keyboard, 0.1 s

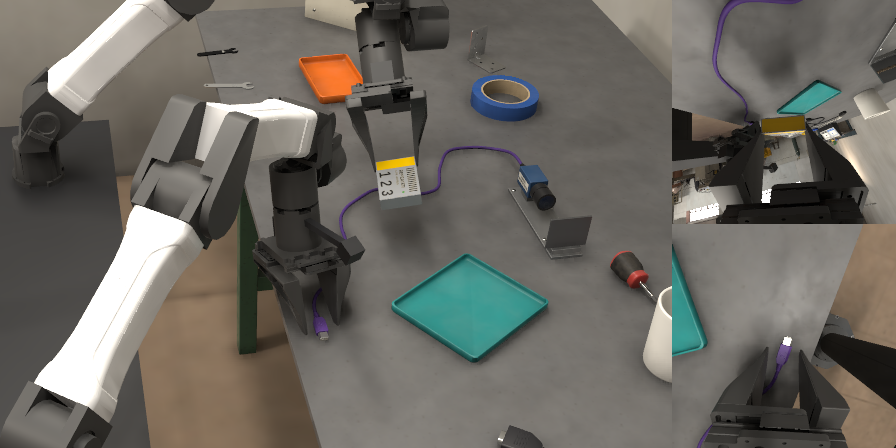R 32 900 1013, 13 96 -24, -90 1 -45, 41. L 127 808 1242, 16 68 -72, 98 -21 2, 54. Camera 1716, 3 59 80, 100 -6 0

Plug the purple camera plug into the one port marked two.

R> x7 L> x10
